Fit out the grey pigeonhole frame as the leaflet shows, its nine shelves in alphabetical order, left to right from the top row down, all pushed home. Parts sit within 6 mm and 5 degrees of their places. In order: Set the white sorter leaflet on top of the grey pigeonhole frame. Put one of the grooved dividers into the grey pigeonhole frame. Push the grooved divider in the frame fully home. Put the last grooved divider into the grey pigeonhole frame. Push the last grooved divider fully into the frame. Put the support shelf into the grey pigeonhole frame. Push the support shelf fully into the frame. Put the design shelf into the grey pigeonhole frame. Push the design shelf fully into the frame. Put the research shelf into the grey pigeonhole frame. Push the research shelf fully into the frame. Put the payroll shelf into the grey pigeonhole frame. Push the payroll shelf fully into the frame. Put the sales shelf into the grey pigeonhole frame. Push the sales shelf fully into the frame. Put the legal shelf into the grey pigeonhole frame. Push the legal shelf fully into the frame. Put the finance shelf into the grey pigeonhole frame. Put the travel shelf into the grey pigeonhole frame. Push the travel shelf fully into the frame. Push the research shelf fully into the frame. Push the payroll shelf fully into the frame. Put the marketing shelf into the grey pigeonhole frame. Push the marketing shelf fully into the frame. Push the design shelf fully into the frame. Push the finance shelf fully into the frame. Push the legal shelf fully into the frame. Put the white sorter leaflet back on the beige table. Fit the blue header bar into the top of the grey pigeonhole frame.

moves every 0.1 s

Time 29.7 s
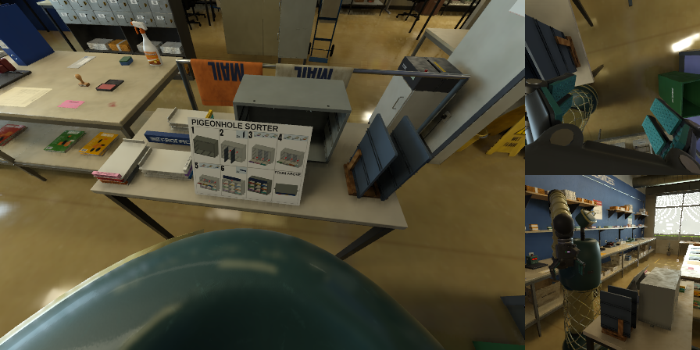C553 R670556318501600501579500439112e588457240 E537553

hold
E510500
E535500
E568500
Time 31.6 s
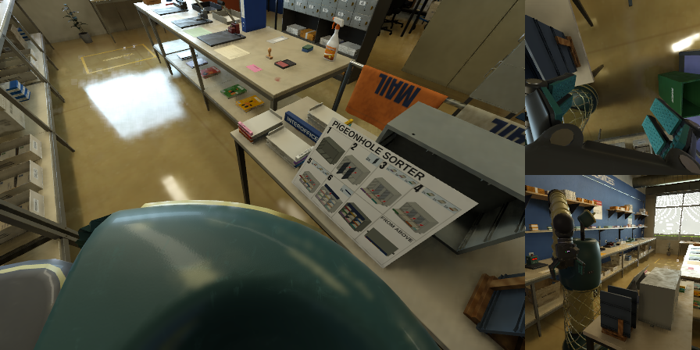C553 R683556173501600500513500401112e569457176 E582553

R499480501e500481500
R499476501e499479500
R500474500e499478500
R500476500e499479500
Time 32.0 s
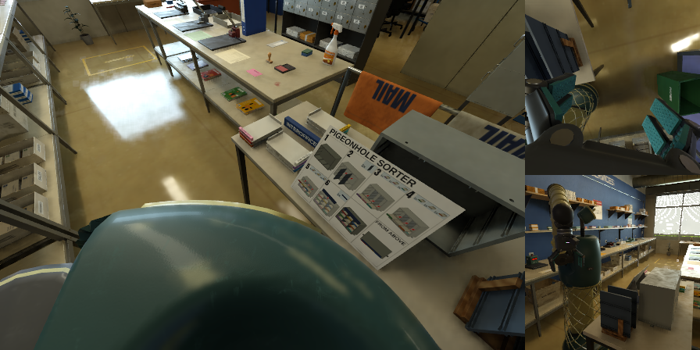C553 R683554173501600500513500401112e569457176 E582553

R500479500e499480500
R500482501e500481500
R500482501e500481500
R499481500e500480500
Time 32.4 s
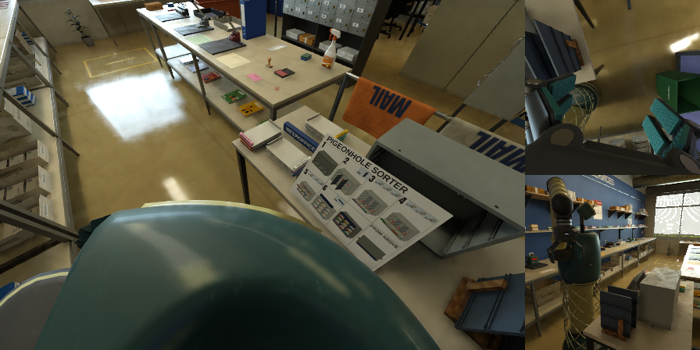C553 R683554173501600500513500401112e569457176 E582553

R499479500e500479500
R500478500e500479500
R500479501e500480500
R500483501e501481500
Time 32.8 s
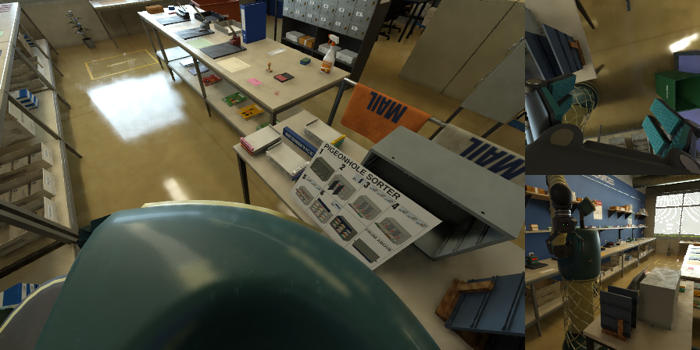C553 R683554173501600500513500401112e569457176 E582553

R500488500e502482500
R500494500
hold
hold
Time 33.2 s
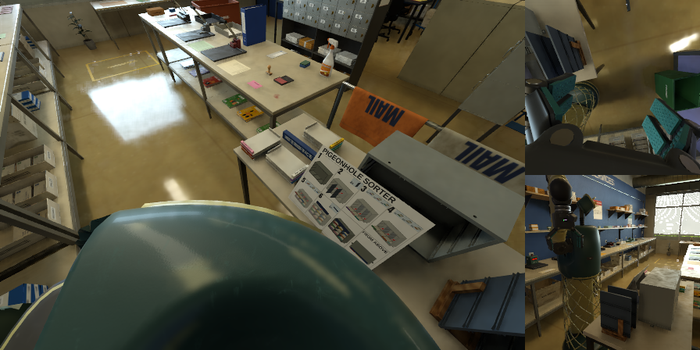C553 R683556173501600500513500401112e570457176 E582553

hold
hold
hold
B500500495
B500500486
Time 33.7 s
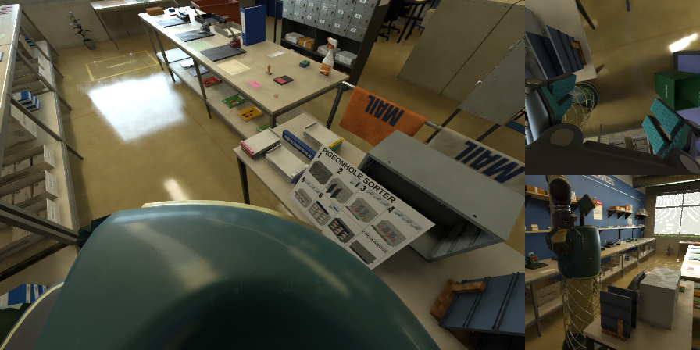C553 R683556173501600500513500401112e569457176 E582553

B500500476
R498500498 B500500466
B500500456
R499499499 B500500448
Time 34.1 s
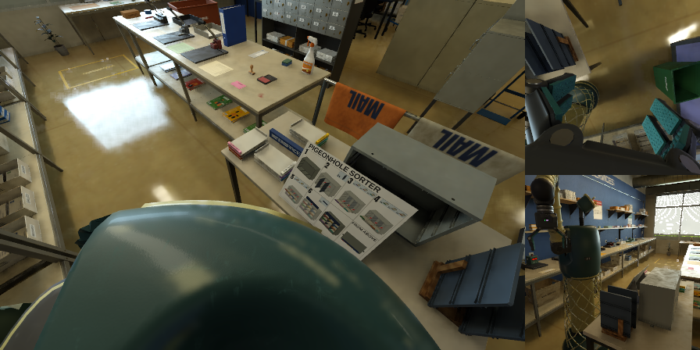C553 R683556173501600500513500401112e569457176 E582553

R499499499 B500500440
B500500434
R499499499 B500500428
B500500424
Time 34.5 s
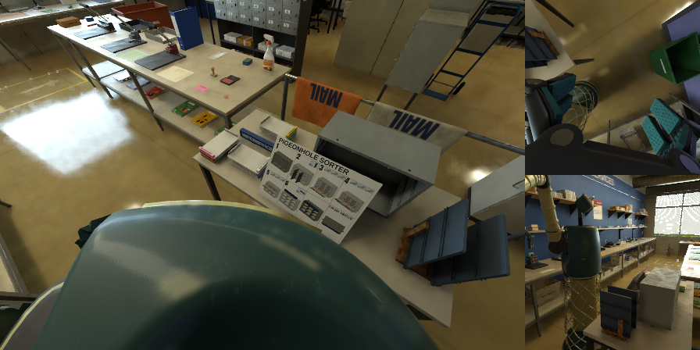C553 R683556172501600500513500401112e569457176 E582553

B500500422
B500500422
B500500422
B500500424
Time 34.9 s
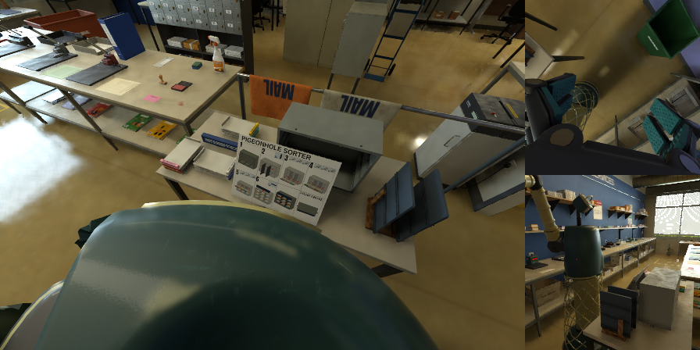C553 R683556172501600500513500401112e568457173 E582553

B500500427
B500500432
B500500438
B500500445
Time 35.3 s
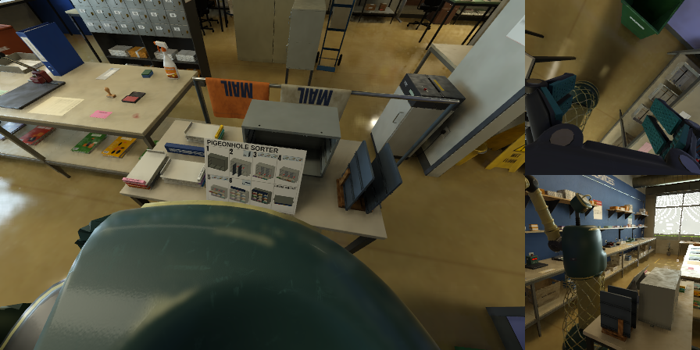C553 R683556172501600500513500401112e568457174 E582553

R500500502 B500500453
B500500463
B500500473
R501500502 B500500483
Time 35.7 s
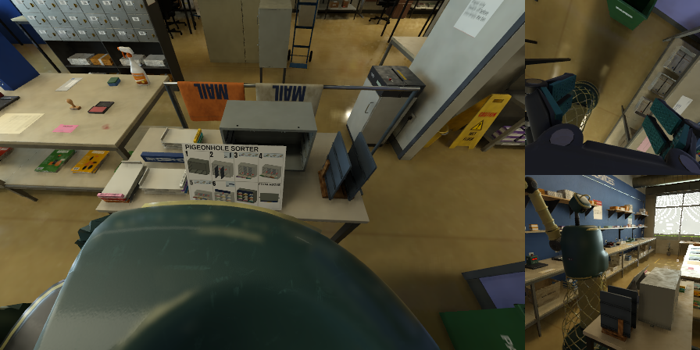C553 R683556173501600500513500401112e569457176 E582553

R501500503 B500500493
B496500497
R500499502 B490500496
B484500494
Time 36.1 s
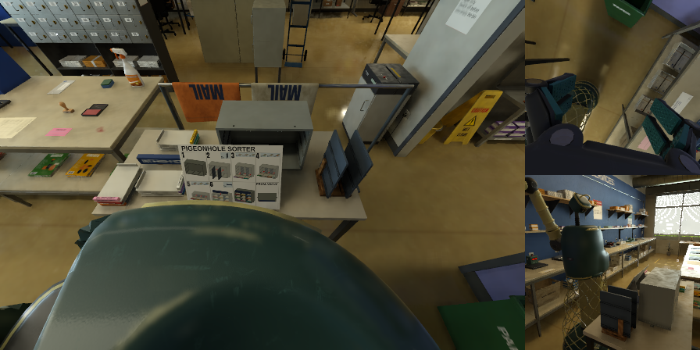C553 R683556173501600500513500401112e569457176 E582553

B478500490
B471500487
B465500484
B459501481
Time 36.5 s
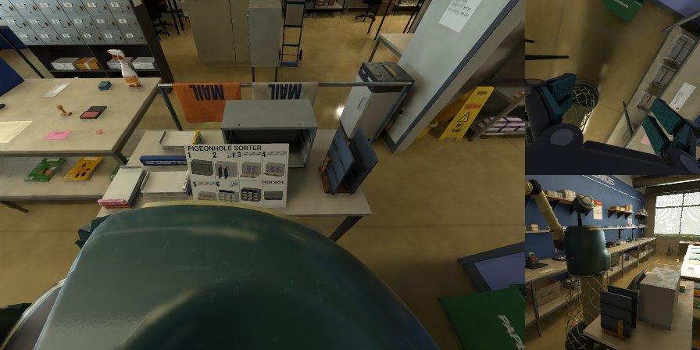C553 R683556173501600500513500401112e567457175 E582553

B453501478
R497499498 B449501478
R498499500 B444501475
B440502473
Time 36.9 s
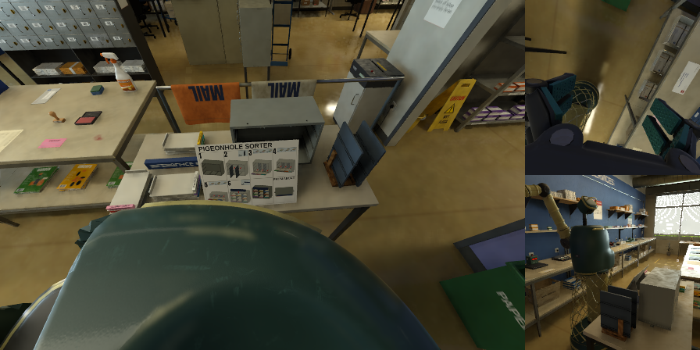C553 R683556173501600500513500401112e569457176 E582553

B436502471
B433502471
R498499500 B431502470
B430502469
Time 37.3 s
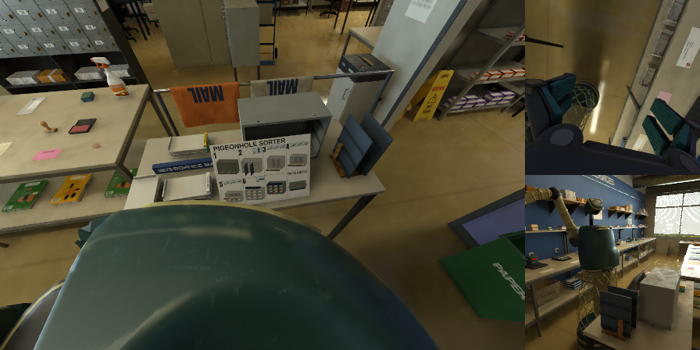C553 R683556173501600500513500401112e569457176 E582553

B429502469
B428502468
B428502468
B429502468
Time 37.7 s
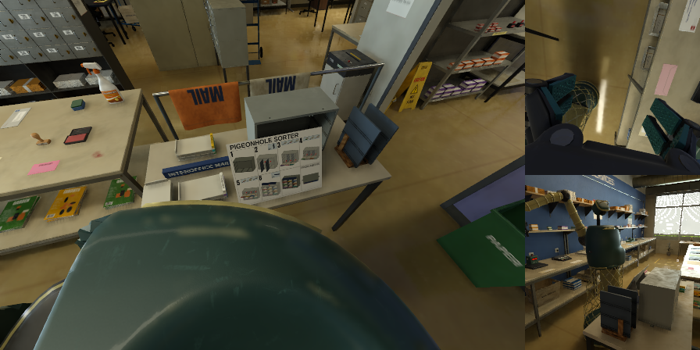C553 R683556173501600500513500401112e570457176 E582553

B431502469
B433502470
B436502472
B440502474
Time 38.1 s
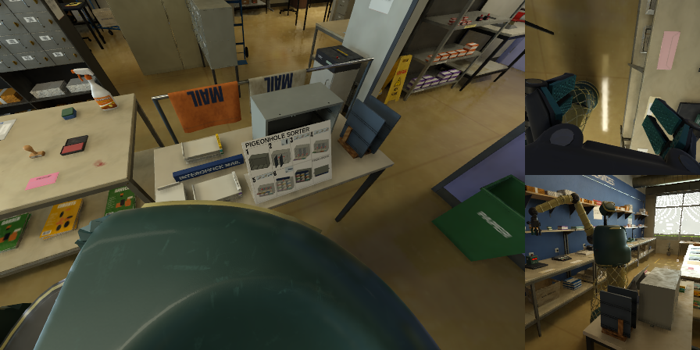C553 R683556173501600500513500401112e570457176 E582553

B443501475
B447501477
B453501478
R501500501 B458501481
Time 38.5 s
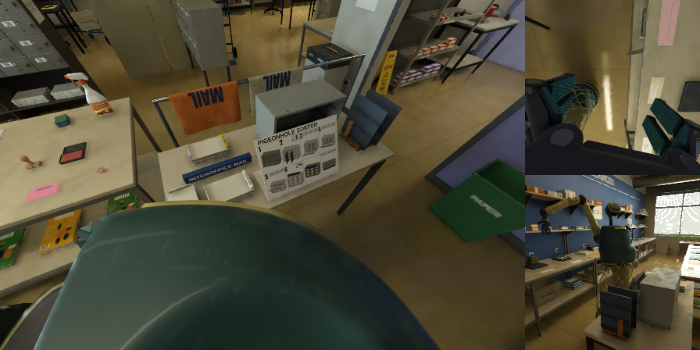C553 R683556173501600500513500401112e570457176 E582553

R502500502 B464501484
B470501487
B477501491
R501501501 B483500494
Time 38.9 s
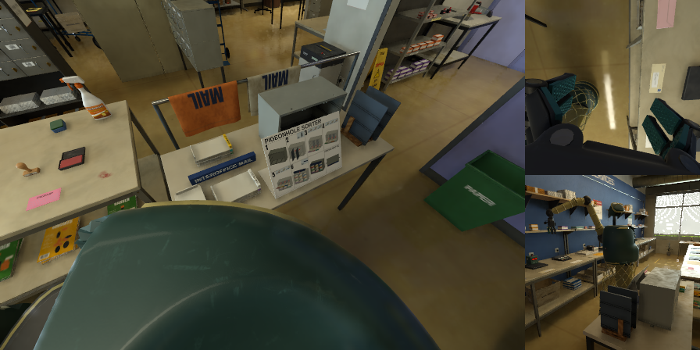C553 R683555173501600500513500401112e570457176 E582553

B490500496
hold
B500500503
B500500511
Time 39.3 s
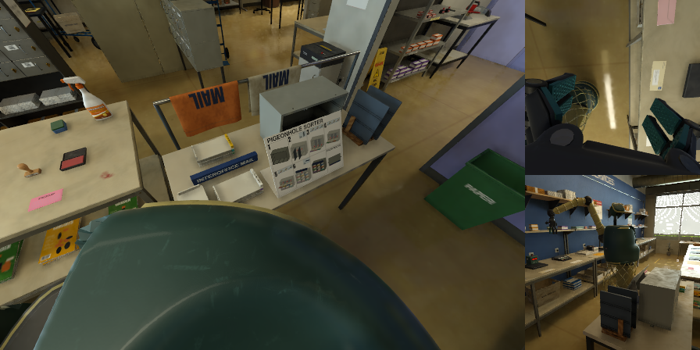C553 R683556173501600500513500401112e569457176 E582553

B500500519
B500500526
R500499503 B500500534
B501500542
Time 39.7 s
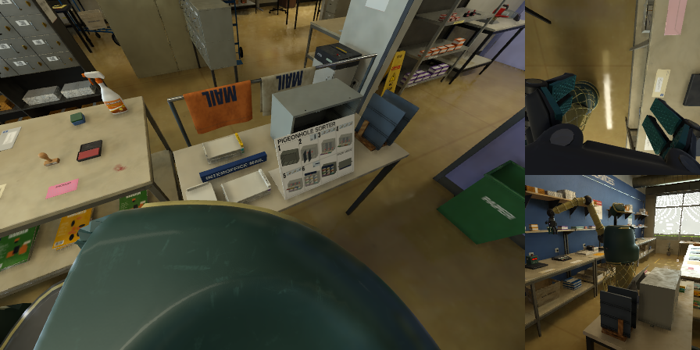C553 R683556173501600500513500401112e570457176 E582553

B501500549
B500500555
R499500502 B500500561
B500500566
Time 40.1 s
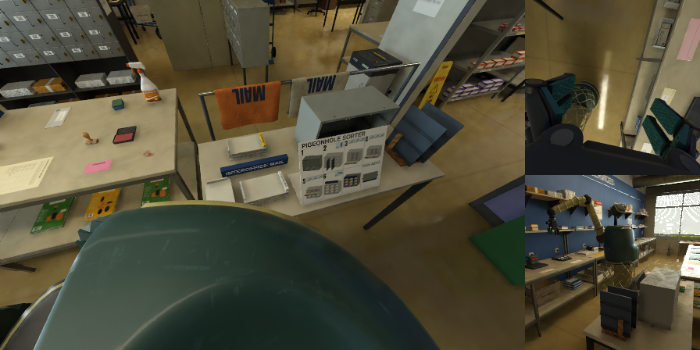C553 R683556174501600500513500401112e570457176 E582553

B500500570
R501500501 B500500574
B500500577
B500500580
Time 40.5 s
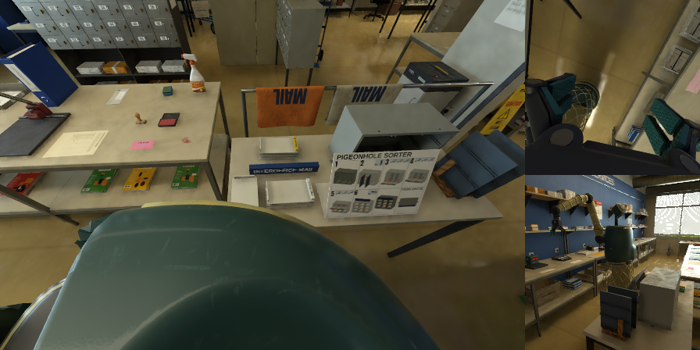C553 R683556174501600500513500401112e570457176 E582553

B500500581
B500500582
B500500582
B499501581
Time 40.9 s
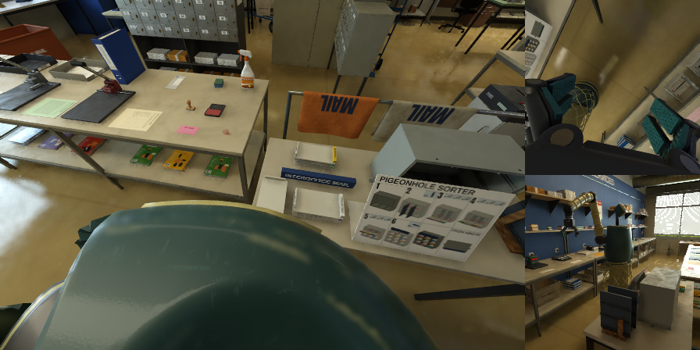C553 R683556174501600500513500401112e570457176 E582553

R499499501 B499501579
B500501577
B500501575
B500501571
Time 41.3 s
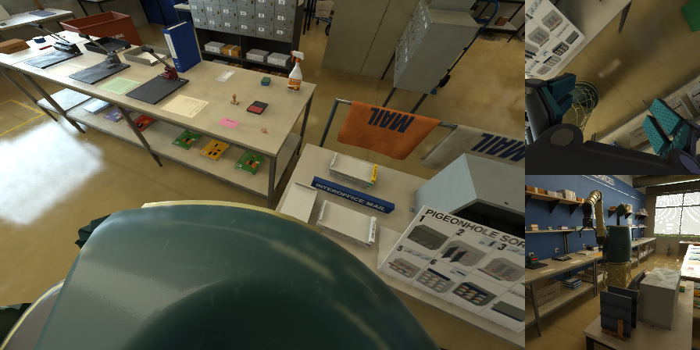C553 R683556174501600500513500401112e570457176 E582553

B500501566
B500501561
R499499499 B500501556
B500501549
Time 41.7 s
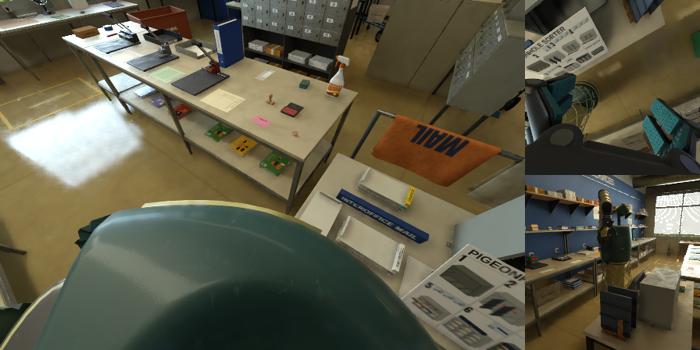C553 R683556174501600500513500401112e570457176 E582553

R499500499 B500501542
B499501536
B499501528
B500501521
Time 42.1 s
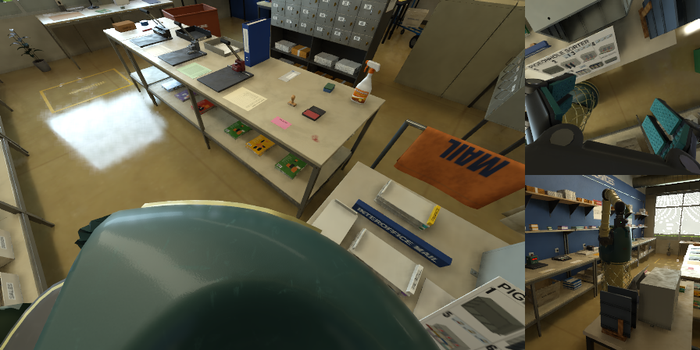C553 R683556173501600500513500401112e570457177 E582553

R500500499 B500501513
R500500498
R499500498
hold
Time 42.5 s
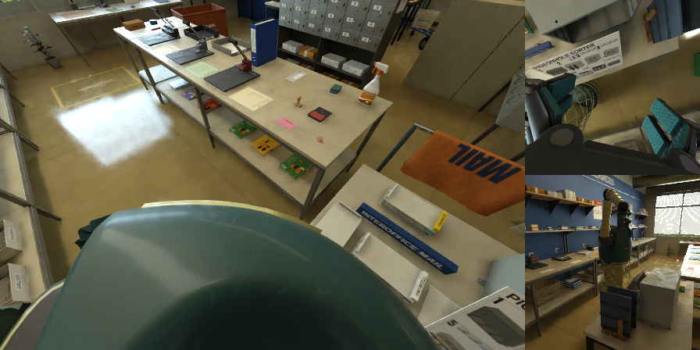C553 R683556173501600500513500401112e569457176 E582553

hold
hold
B500500500 E499500
E485499
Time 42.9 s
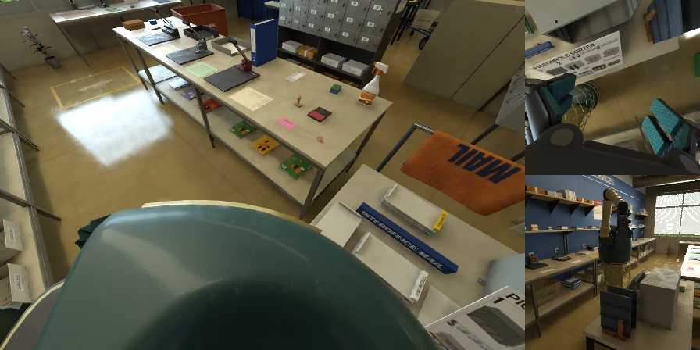C553 R683556173501600500513500401112e569457176 E582553

E460499
E427498
E396498
E371497
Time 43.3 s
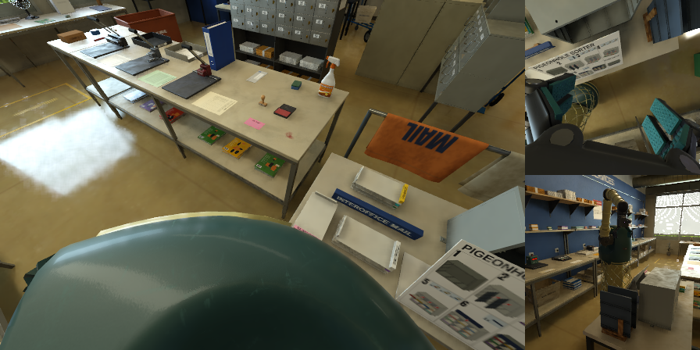C553 R691556222501600500538500408112e581457195 E567553

E355497
E349496
E354496
E371497
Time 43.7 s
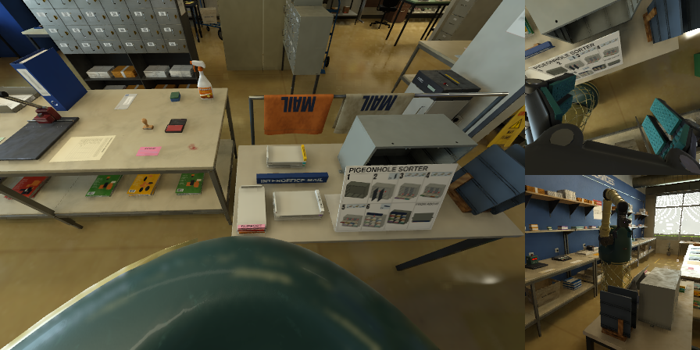C552 R667556324501600501582500442112e588457243 E535552

E396498
E429499
hold
hold
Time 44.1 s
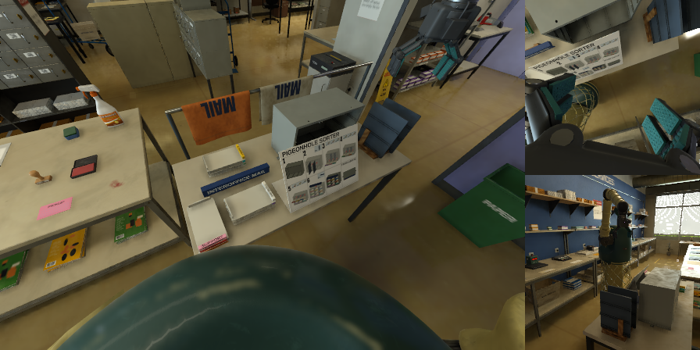C551 R609556386500600501599500484112e574458279 E509551

hold
hold
hold
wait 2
Re507500498
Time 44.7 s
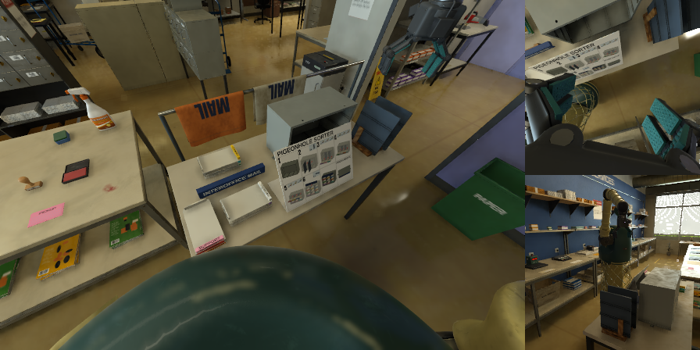C551 R606556388500600501599500486112e573458280 E508551

Re521500494
Re531502492
Re535503491
Re536505491
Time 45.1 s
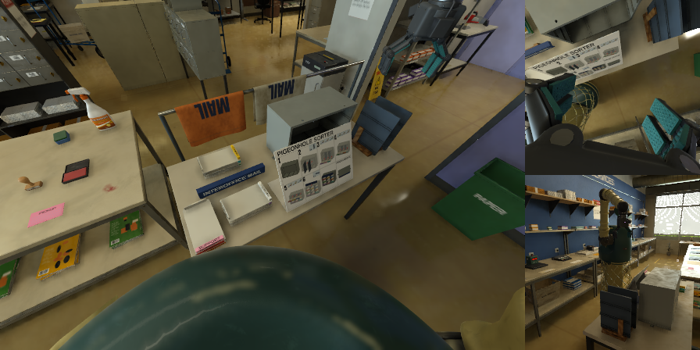C551 R606557388500600501599500485112e584458277 E508551

Re536506492
Re535508493
Re535509494
Re536511495
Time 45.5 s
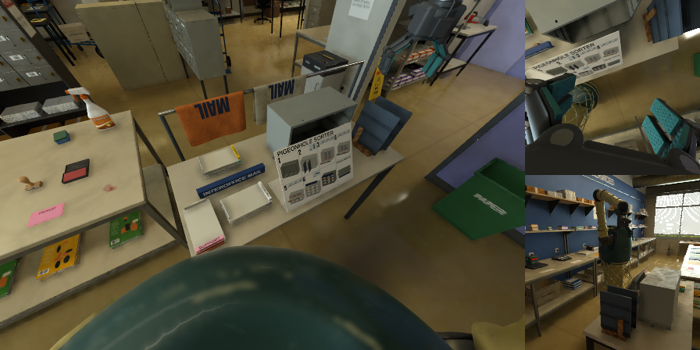C551 R606556388500600501599500485112e600462274 E508551

Re536513496
Re535515496
Re534516497
Re533517499
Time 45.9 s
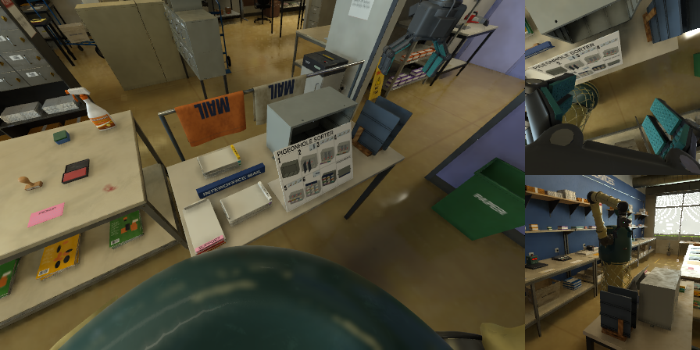C551 R606556388500600501599500485112e615468272 E508551

Re533518500
Re532520500
Re531522501
Re530523502
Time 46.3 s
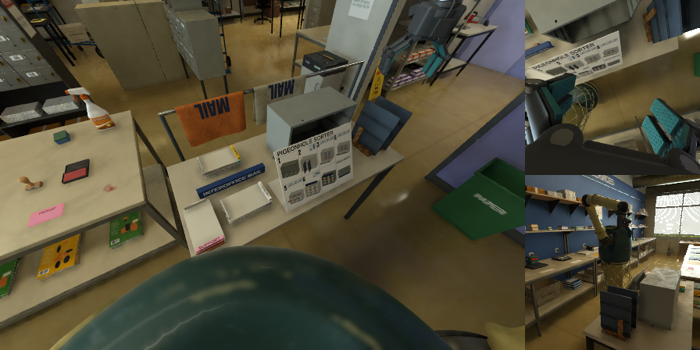C551 R606556388500600501599500485112e629476272 E508551

R499499500e529524503
Re528525504
Re526525504
Re524526505
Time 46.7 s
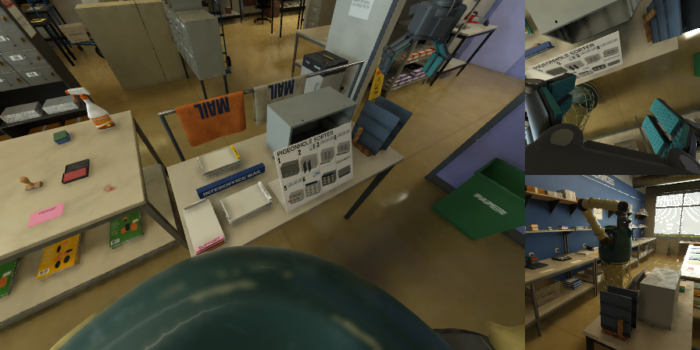C551 R606556388500600501599500485112e641487273 E508551

Re523527506
Re522527507
R497501500501500499460e518523506
R488506498503502497460e508511502
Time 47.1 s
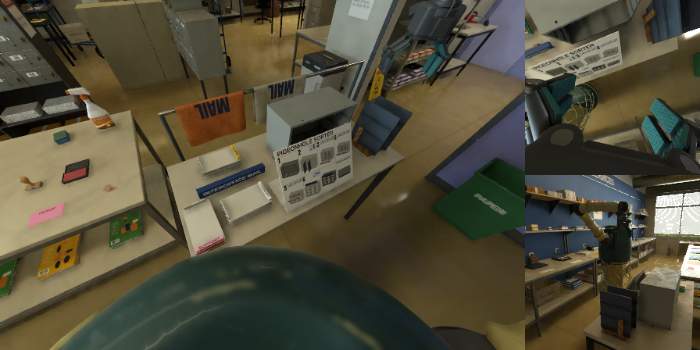C551 R606556388500600501599500485112e650498276 E508551

R476512494505503496460
R465517491507505494460
R458520490508506492471e484482502
R455523490508506491500e478480506
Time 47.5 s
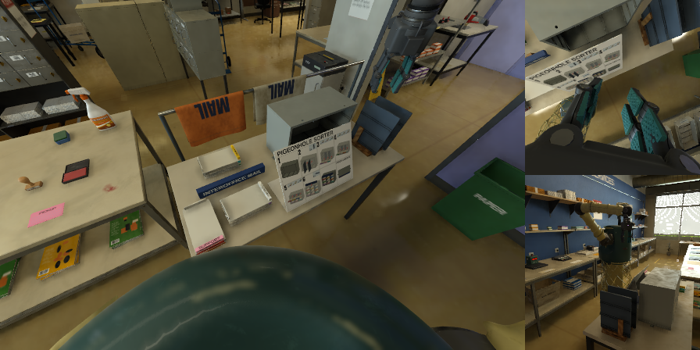C551 R593564385511599510597492478039e646494276 E508551

R455524491509507491500e472478509
R456524491509507491500e467476512
R456523490508506491500e461475516
R455523489508506491500e454476519
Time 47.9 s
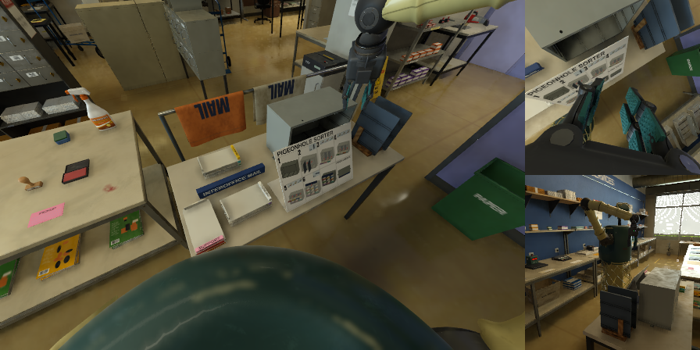C551 R573575381526594521592482466040e631483282 E508551

R455524490507506491500e448477522
R456524490507506490500e442479525
R457525490507507490500e437483526
R457525490506507490500e433487527
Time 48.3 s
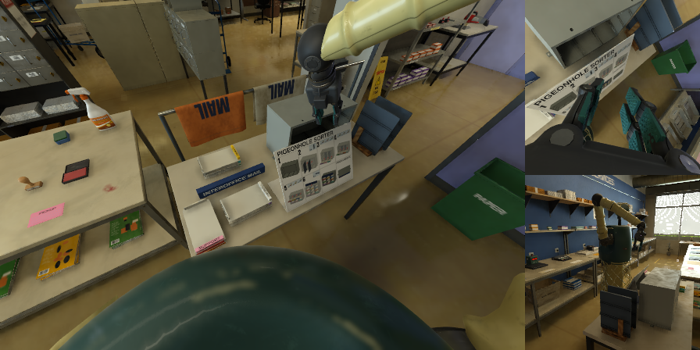C551 R554586377543586528585472454040e605474293 E508551

R457525491506506490500e430492528
R457526491506506490500e427497527
R457527491506506490500e425503526
R458528491505506490500e424509525
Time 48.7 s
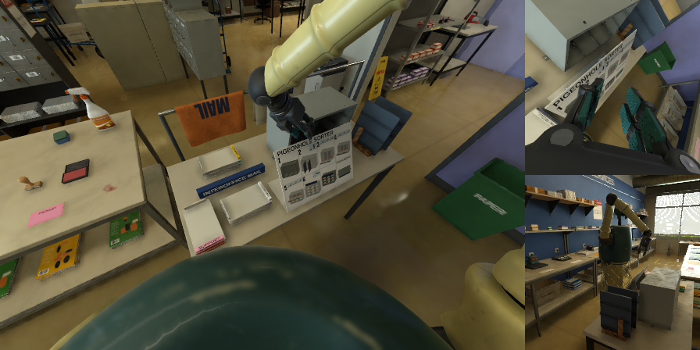C551 R535598373559575530575464444040e573472305 E508551

R459529491505506490500e423514523
R460530492505507489500e424521522
R461531493505507489500e431529524
R462533493504506488500e451543535
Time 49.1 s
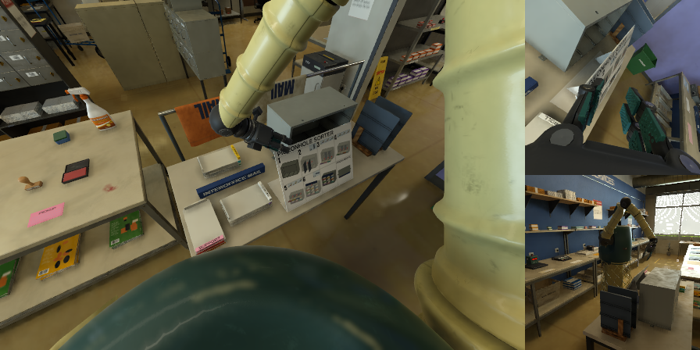C551 R517611370573562528561457434040e540482316 E508551

R466535494504506488500e466554542
R474537497504506489500e465553535
R480536498504506489500e472554532
R490530499503505491500e491550531
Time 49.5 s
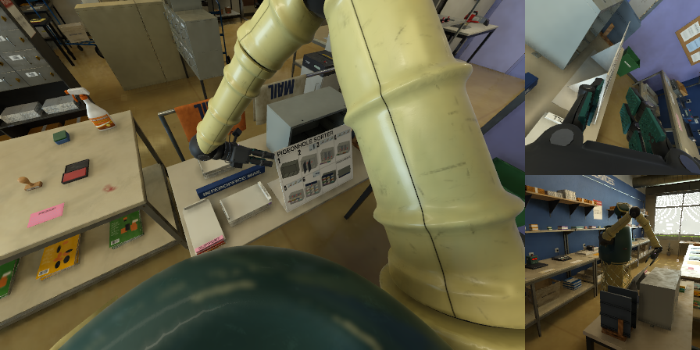C551 R504627368586546523546452426040e525505332 E508551

R502524502501503494500e506539525
R510515503501501497500e509522515
R510507502
R505502500500500500500
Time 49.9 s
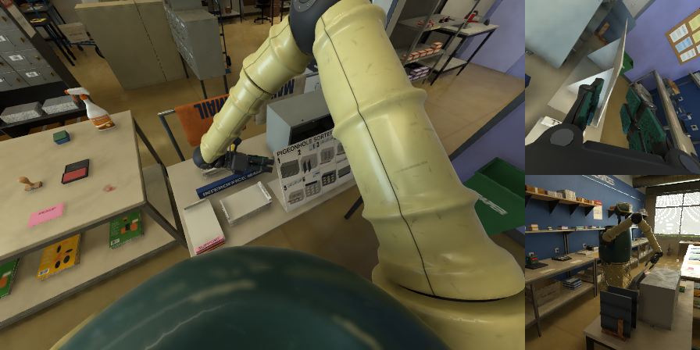C552 R506634369589541521541450424040e527516339 E508551

R502501500
R502501501
hold
R501500500
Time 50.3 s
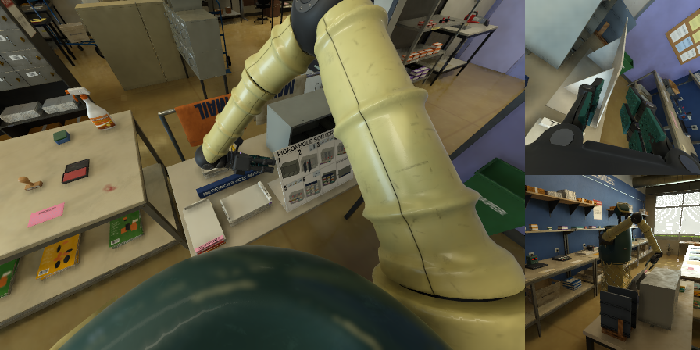C551 R507635369589541521541450424040e528516339 E508551

hold
R501500500
R509504503
R519508506500500500485e511502504
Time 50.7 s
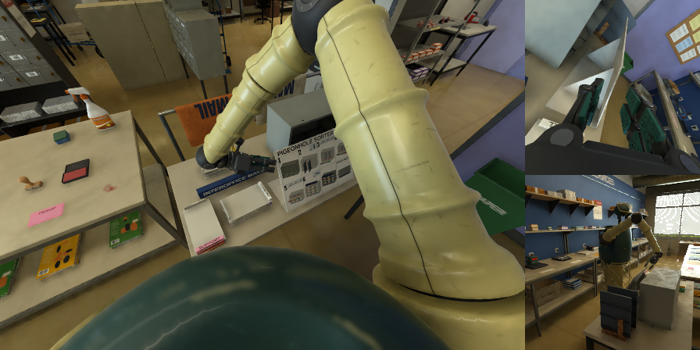C551 R509635370589541521541450424040e529516340 E508551

R525510507e515504506
R526511507500501500500e516504506
R524511506e514504505
R521510505e513504504
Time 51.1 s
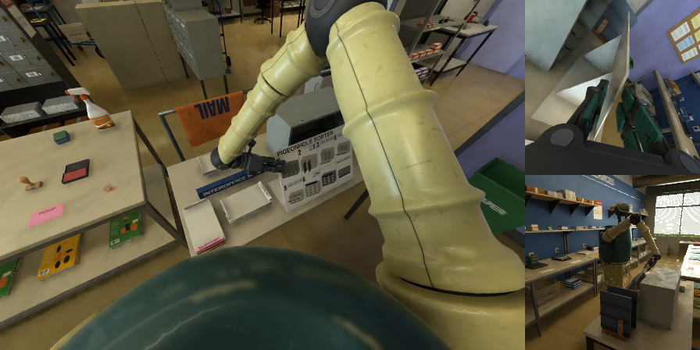C551 R520640373589541520540450423025e535518342 E508551

R520509504e511503503
R518508504e510502503
R511505502
hold
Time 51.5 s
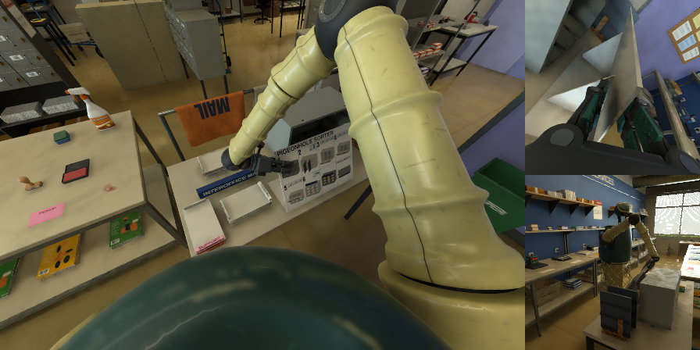C551 R527644374589541520540450423025e539520343 E508551

hold
R499499500500500500475
hold
hold
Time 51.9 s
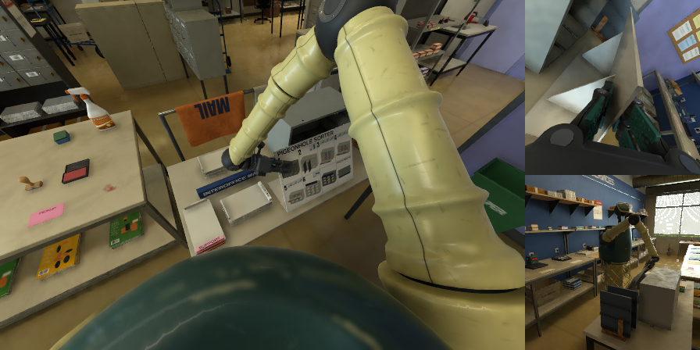C551 R527644374589541520540450423003e539520343 E508551

hold
hold
hold
hold
R500487500
